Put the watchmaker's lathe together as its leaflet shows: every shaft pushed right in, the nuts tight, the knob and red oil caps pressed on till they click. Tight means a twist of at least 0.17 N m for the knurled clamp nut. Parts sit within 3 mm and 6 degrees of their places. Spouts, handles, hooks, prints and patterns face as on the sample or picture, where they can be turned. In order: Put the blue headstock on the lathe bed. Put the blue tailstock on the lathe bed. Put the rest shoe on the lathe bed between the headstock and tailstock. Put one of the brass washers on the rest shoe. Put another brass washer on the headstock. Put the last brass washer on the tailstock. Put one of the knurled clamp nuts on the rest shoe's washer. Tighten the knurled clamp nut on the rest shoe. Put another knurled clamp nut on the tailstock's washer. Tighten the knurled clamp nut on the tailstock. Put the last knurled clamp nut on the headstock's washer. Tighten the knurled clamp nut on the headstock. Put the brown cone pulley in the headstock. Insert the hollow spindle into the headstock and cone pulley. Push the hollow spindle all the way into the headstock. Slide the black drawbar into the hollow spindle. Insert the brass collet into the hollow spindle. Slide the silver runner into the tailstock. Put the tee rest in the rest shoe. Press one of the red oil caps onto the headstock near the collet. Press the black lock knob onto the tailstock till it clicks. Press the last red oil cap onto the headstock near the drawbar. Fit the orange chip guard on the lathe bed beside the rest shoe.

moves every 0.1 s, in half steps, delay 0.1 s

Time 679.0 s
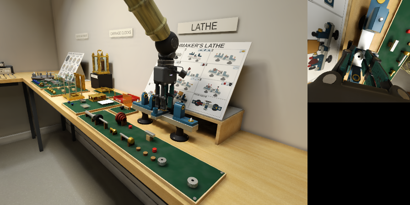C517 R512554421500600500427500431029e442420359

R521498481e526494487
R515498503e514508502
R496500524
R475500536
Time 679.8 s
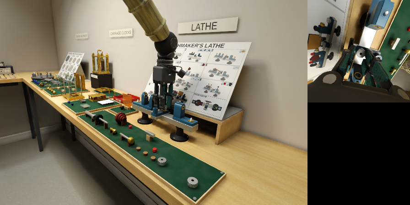C517 R510554424499600499428499431029e443421360

R504500476e503486490
R522498467
R532498459
R533498461
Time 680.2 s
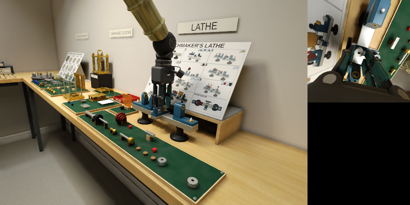C517 R511554422500600500428500431029e444419357

R526498482
R517498505
R496500524e499512508
R476502534e484510512
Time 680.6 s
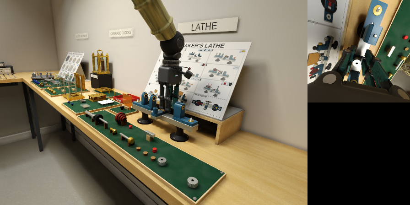C517 R516554418499600500428500431029e447419356

R467500542e477510516
R467500539
R472500520e487496503
R482500497e498486491
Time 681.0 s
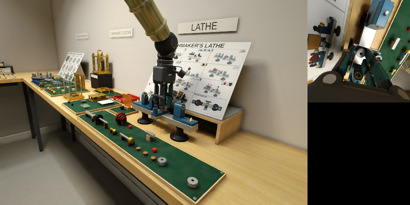C517 R510554424499600499428499431029e444421359

R504498476e503486490
R524498466e510492490
R532500459e520492487
R531500462e523494484
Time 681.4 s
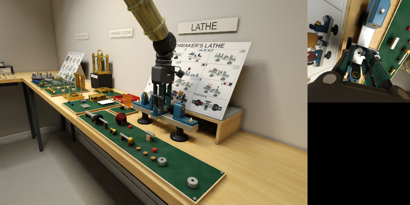C517 R511554422500600500428500431030e444419357

R528498480
R515498503
R494500525
R475502536
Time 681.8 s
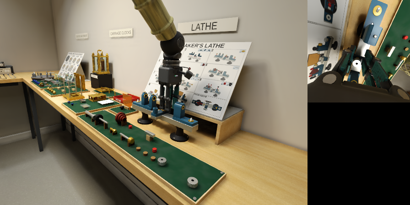C517 R516554417499600501428500431029e448419355

R467500542
R469500538e478506515
R474500518e487496503
R485500497
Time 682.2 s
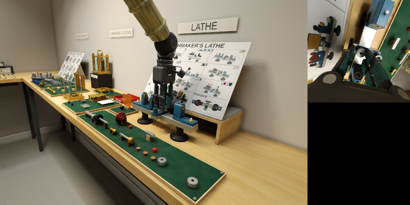C517 R510554424499600499428499431029e443421359

R504500476
R522498467
R532500459
R531500462e527492483
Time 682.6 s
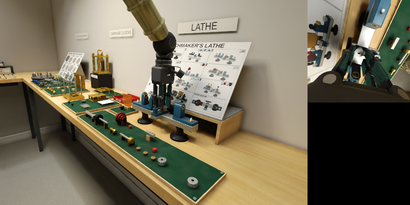C517 R511554422500600500428500431029e444419358

R526498482
R517498505
R496500524
R475502536
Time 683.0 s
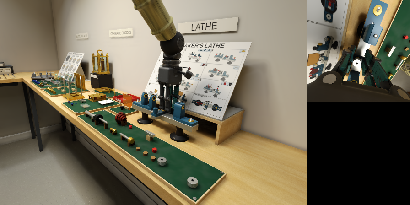C517 R516554418499600500428500431029e448419356

R468500541e477508516
R469500538e479506512
R474500518e481498505
R482500497e489488496
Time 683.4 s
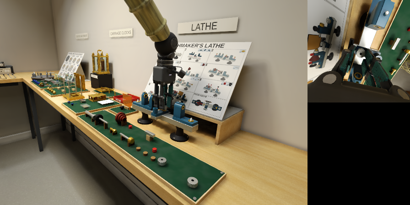C517 R510554424499600499428499431029e444421359

R503498478
R524498466
R533500458
R533500461
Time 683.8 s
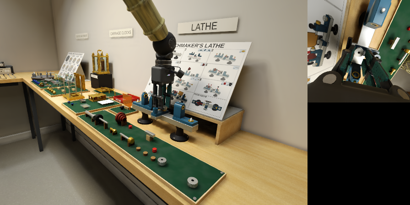C517 R511554422500600501428500431030e444419358

R526498482e522500490
R517498505
R496500524
R475502536
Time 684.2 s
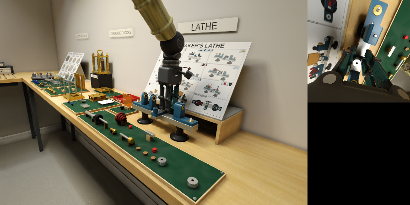C517 R516554418499600501428500431029e448419356

R467500542
R467500539e477506513
R474500518
R485500497
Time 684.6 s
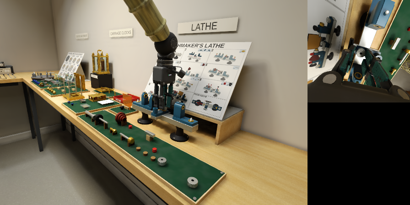C517 R510554424499600499428499431029e443421359

R503500478
R522498467
R533500458e528488480
R533500461e531490481
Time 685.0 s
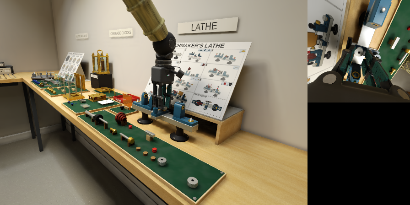C517 R511555422500600500428500431029e443419358

R526498482
R517498505
R494500525
R478502533
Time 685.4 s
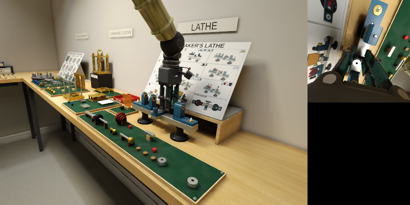C517 R516554418499600500428500431029e448419356

R483500527
hold
hold
hold
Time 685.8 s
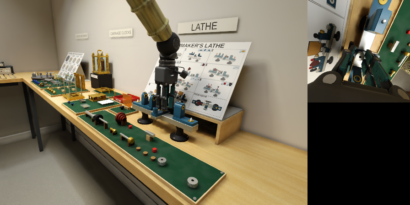C517 R513555422499600499428499431029e445421358

R488500517e494500502
R474500528e485502507
R472498520e487496500
R483498498e498486488
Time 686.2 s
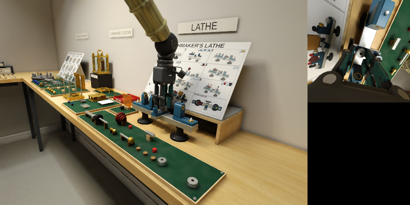C517 R510555424499600500428499431029e444421359

R504498476e513484484
R522498467e520488484
R518500475
hold
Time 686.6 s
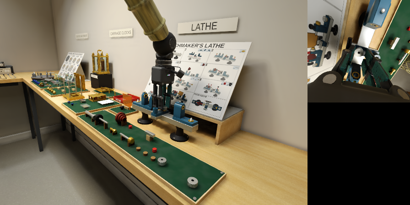C517 R511554422500600500428500431029e445419356

hold
R501502502
R504504505500500500471e493510511
R504502505e493510511
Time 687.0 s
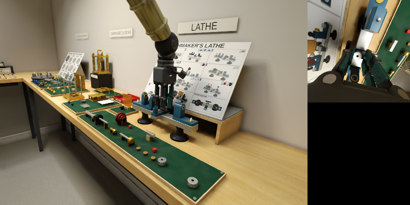C517 R512555420500600500428500431029e446419356

Re497504505
R500500500
R500500500500504500500
R500500500500518500500
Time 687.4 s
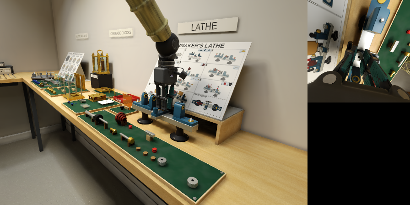C517 R512555421500600500428500431020e445420357

R500500500500530500500e488504507
R500500500500536500500e493502503
R500500500500538500500e494502505
R500498500500538500500e495502504
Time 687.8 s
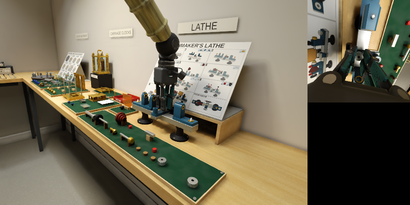C517 R512555421499600500416500446020e443421359

R500498500500538500500e500500500
R500498500500538500500e503500498
R500498500500538500500e502500499
R500498500500538500500e502500499
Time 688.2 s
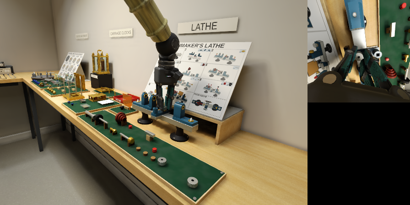C517 R512555421499600500404500473020e443421359

R500498500500538500500e504498499
R500498500500538500500e504498499
R500498500500538500500e498500501
R500498500500538500500e497502502
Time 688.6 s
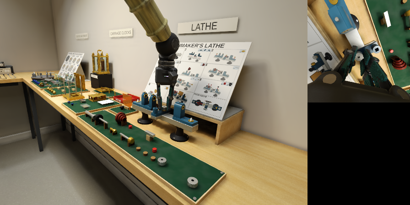C517 R512555421500600500400500503020e443420359

R498498501500538500500e498502501
R500498500500538500500e500500500
R500498500500534500500e503500498
R500498500500522500500
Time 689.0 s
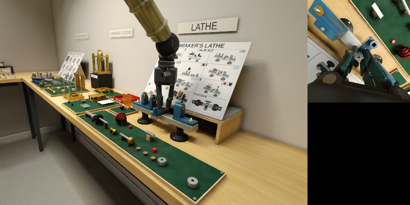C517 R512555421500600500405499531020e443421359

hold
hold
R500498500500500500510
R500498500500500500508e506498498
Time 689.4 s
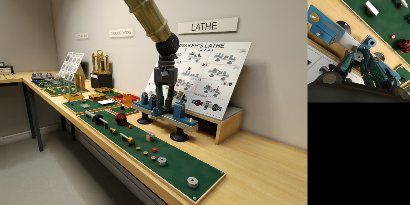C517 R512555421500600500409499541020e443421359

hold
hold
R497502500500498500500
R498500501500488500500e497502502
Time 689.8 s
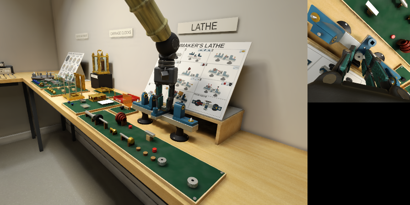C517 R512555421500600500409499541028e444420359

R500498500500476500500
R500500500500458500500e505498496
R500500500500444500500
R500500500500436500500e507498497
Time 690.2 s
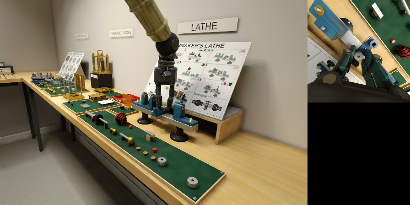C517 R512555421500600500403500522028e444420358

R500500500500434500500
R497500500500436500500e503500498
R499498498500436500500e494502502
R500500500500438500500e497500502
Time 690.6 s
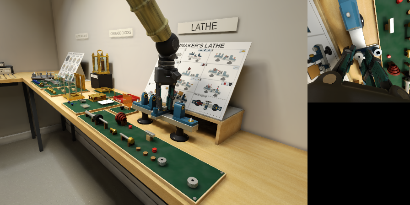C517 R512555421499600500403500474028e446420357

R498500501500446500500e501500502
R500500500500458500500e495502504
R500500500500472500500
R500498500500484500500
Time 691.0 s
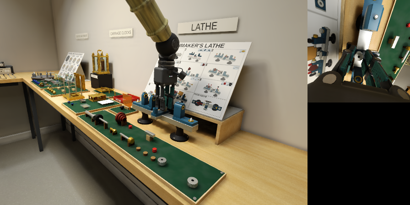C517 R512555421499600500422500437028e445420358

R499498498500492500500
hold
R500500500
hold
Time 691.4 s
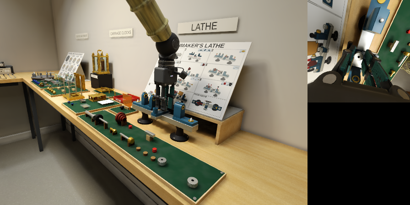C517 R512555421499600500427500431028e445420357

hold
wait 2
R509498483
R519496467
R522496480
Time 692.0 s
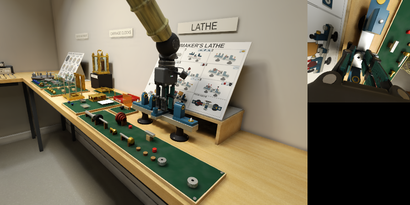C517 R513555420500600500427500431028e446419357

R515498503
R496498524
R476500534e486508511
R468500541e480508513
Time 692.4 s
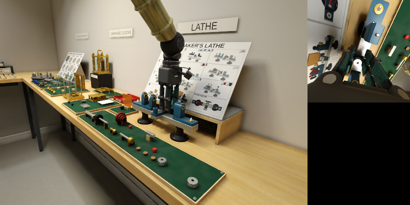C517 R515555419499600500427499431029e447420357

R467500539e476506514
R472498520
R483498498
R503498478
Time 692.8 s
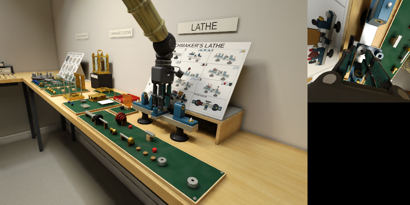C517 R509555425499600500427499431028e443421359

R521500468
R517502473
hold
hold
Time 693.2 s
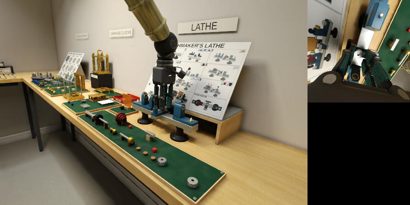C517 R511555421500600501428501431029e444419357

hold
R503502500
R505502503498500501471
R505502503
